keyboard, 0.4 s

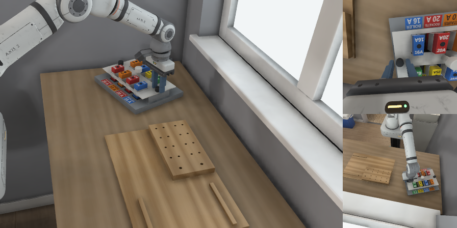R 3 705 1185, 0 100 0, -64 -1 77, 33. Camera 776, 4 57 82, 100 -7 0

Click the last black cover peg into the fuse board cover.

> r42 s1 z40
